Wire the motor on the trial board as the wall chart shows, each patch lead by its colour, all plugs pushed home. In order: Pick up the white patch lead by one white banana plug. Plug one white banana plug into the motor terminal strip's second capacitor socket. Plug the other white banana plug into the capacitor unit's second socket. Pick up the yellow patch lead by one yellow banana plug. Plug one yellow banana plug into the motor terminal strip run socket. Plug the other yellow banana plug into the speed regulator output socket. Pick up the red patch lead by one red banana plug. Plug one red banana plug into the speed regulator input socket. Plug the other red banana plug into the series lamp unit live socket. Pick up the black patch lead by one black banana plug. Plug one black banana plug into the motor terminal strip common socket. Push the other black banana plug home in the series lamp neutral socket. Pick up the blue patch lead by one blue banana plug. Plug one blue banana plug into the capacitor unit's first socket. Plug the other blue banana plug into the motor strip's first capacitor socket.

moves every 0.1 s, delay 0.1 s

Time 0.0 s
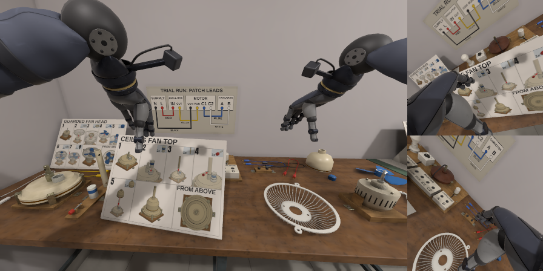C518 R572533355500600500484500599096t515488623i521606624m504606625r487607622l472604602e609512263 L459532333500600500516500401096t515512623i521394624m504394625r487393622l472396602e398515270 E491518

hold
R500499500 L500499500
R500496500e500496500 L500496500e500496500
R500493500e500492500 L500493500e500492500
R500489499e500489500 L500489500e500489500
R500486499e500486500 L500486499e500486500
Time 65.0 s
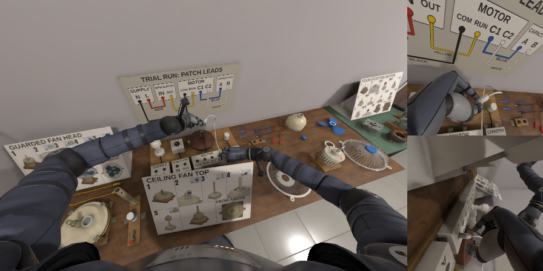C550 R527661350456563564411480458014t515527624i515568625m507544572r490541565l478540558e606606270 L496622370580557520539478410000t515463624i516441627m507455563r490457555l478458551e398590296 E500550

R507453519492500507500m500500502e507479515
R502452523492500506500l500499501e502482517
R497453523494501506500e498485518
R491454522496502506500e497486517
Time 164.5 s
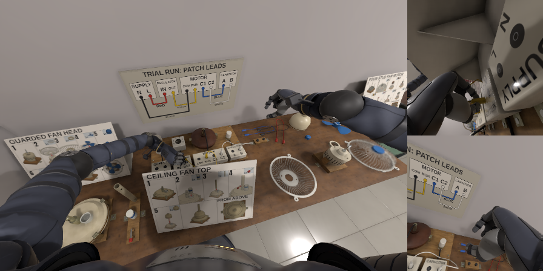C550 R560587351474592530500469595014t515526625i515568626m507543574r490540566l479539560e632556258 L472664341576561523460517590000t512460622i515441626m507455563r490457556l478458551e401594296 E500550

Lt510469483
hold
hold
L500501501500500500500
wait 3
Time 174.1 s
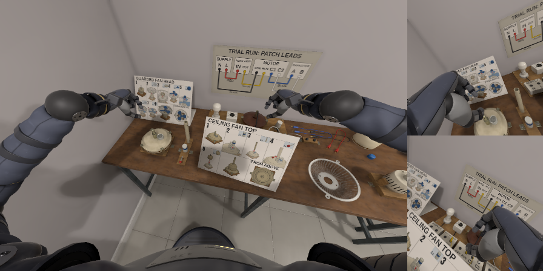C550 R560588351474592530500469595014t515526625i515568626m507543574r490540566l479539560e632556257 L435588351526592530500531405014t514474624i515432625m507456574r490460566l479461560e369585262 E500550

B500500539
B500500544
R500500501 B500500549
L499500499 B500500555
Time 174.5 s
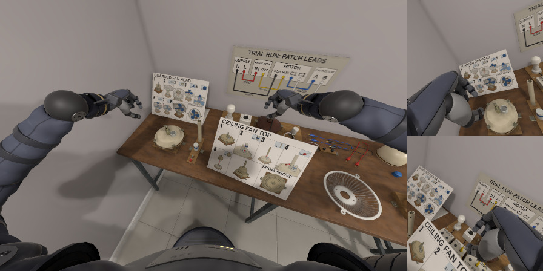C550 R560588351474592530500469595014t515526625i515568626m507543574r490540566l479539560e632556257 L435588351526592530500531405014t514474624i515432625m507456574r490460566l479461560e369585262 E500550

B500500560
B500500564
R499500500 L499500500 B500500567
B500500571
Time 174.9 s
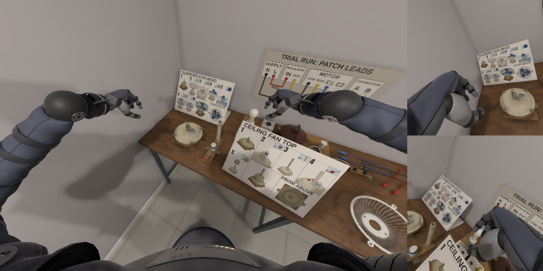C550 R560588351474592530500469595014t515526625i515568626m507543574r490540566l479539560e632556258 L434588351526592530500531405014t514474624i515432625m507456574r490460566l479461560e369585262 E500550

B500500575
B500500578
B500500579
B500500581
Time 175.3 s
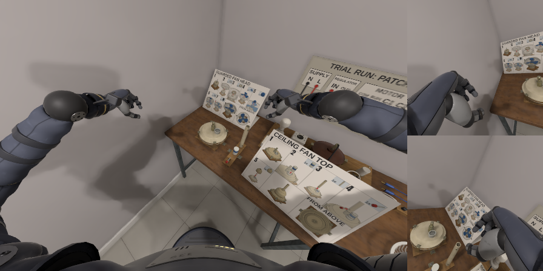C550 R560588351474592530500469595014t515526625i515568626m507543574r490540566l479539560e632556258 L434588351526592530500531405014t514474624i515432625m507456574r490460566l479461560e369585261 E500550

B500500583
B500500584
B500499584
B500499584
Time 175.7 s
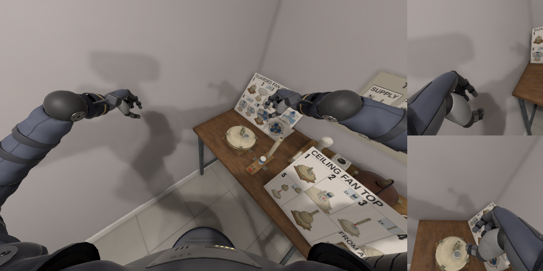C550 R560588351474592530500469595014t515526625i515568626m507543574r490540566l479539560e632556258 L434588351526592530500531405014t514474624i515432625m507456574r490460566l479461560e369585261 E500550

L500500499500499500500 B500499584
B500499583
B500499581
B501499578
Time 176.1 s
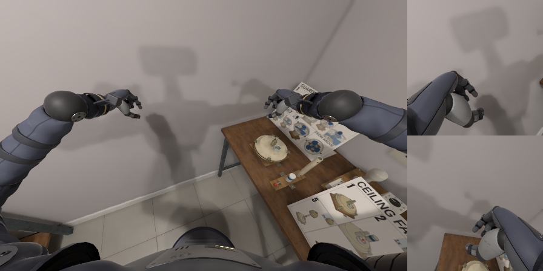C550 R560588351474592530500469595014t515526625i515568626m507543574r490540566l479539560e632556258 L434588351526592530500531405014t514474624i515432625m507456574r490460566l479461560e369585261 E500550

B501499576
R500500500 B500499573
B500499569
L500499499 B500499565
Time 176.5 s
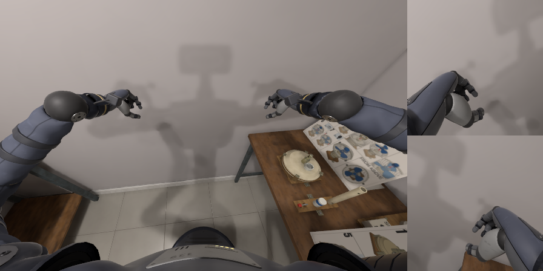C550 R560588351474592530500469595014t515526625i515568626m507543574r490540566l479539560e632556258 L434588351526592530500531405014t514474624i515432625m507456574r490460566l479461560e369585261 E500550

B500499561
B500499556
B501499551
R501500500 B501499546
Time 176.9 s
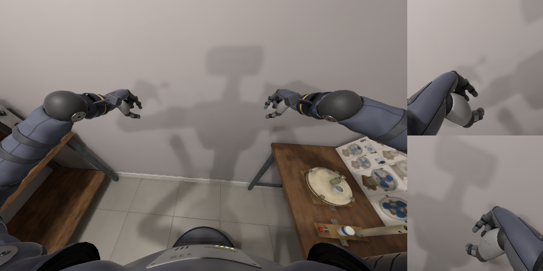C550 R560588351474592530500469595014t515526625i515568626m507543574r490540566l479539560e632556258 L434588351526592530500531405014t514474624i515432625m507456574r490460566l479461560e369585262 E500550

L501500501 B501499541
R501500499 B500499535
B500499529
L501499499500501500500 B500499522
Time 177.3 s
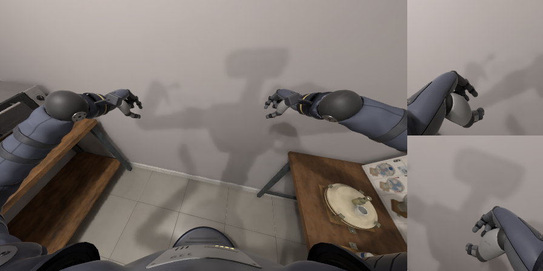C550 R560588351474592530500469595014t515526625i515568626m507543574r490540566l479539560e632556258 L435588351526592530500531405014t514474624i515432625m507456574r490460566l479461560e369585262 E500550

B501499515
R502500500 L501500501 B501499509
B500499504
L501500500 B497499501
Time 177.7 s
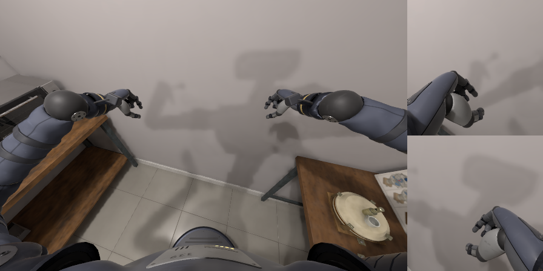C550 R560588351474592530500469595014t515526625i515568626m507543574r490540566l479539560e632556258 L435588351526592530500531405014t514474624i515432625m507456574r490460566l479461560e369585262 E500550

B492499499
B487499498
B481499495
B476500493
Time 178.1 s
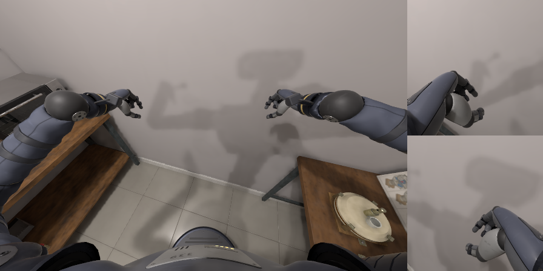C551 R560588351474592530500469595014t515526625i515568626m507543574r490540566l479539560e632556257 L435588351526592530500531405014t514474624i515432625m507456574r490460566l479461560e369585261 E500550

R500499498 B471500490
B467500490
B462500490
B457501490
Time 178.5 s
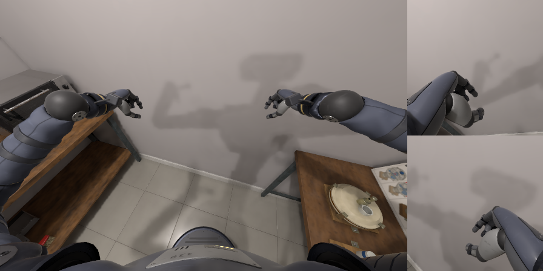C550 R560588351474592530500469595014t515526625i515568626m507543574r490540566l479539560e632556257 L435588351526592530500531405014t514474624i515432625m507456574r490460566l479461560e369585262 E500550

B453501490
B449501491
B445502492
B441502493
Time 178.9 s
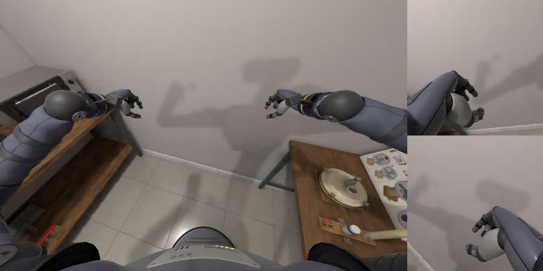C550 R560588351474592530500469595014t515526625i515568626m507543574r490540566l479539560e632556257 L435588351526592530500531405014t514474624i515432625m507456574r490460566l479461560e369585262 E500550

B438502495
B436502497
B434502498
B431502499
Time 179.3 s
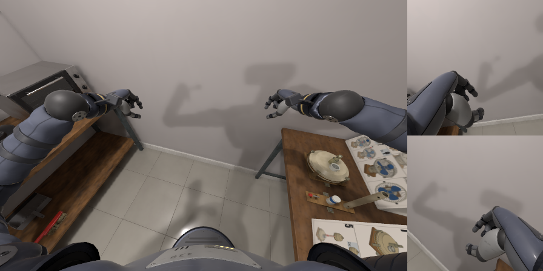C550 R560588351474592530500469595014t515526625i515568626m507543574r490540566l479539560e632556257 L435588351526592530500531405014t514474624i515432625m507456574r490460566l479461560e369585262 E500550

B429502500
B428501501
B427501502
B427501502
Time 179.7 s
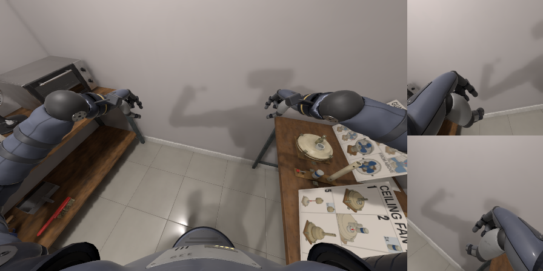C550 R560588351474592530500469595014t515526625i515568626m507543574r490540566l479539560e632556257 L435588351526592530500531405014t514474624i515432625m507456574r490460566l479461560e369585262 E500550

B427501501
B426501501
B427501501
B428501502
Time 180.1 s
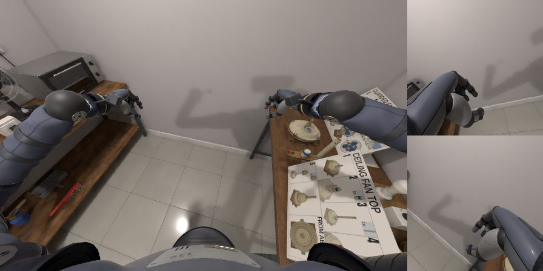C550 R560588351474592530500469595014t515526625i515568626m507543574r490540566l479539560e632556257 L435588351526592530500531405014t514474624i515432625m507456574r490460566l479461560e369585262 E500550

B430500502
B431500501
B433500500
B436501499
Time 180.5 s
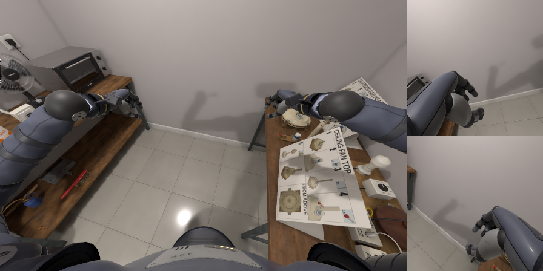C550 R560588351474592530500469595014t515526625i515568626m507543574r490540566l479539560e632556258 L435588351526592530500531405014t514474624i515432625m507456574r490460566l479461560e369585262 E500550

B439500499
B442500501
B445500501
B449500499
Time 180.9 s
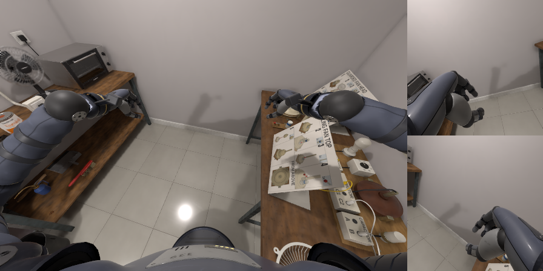C550 R560588351474592530500469595014t515526625i515568626m507543574r490540566l479539560e632556258 L435588351526592530500531405014t514474624i515432625m507456574r490460566l479461560e369585262 E500550

B453500500
B457500500
B462500500
B467500499
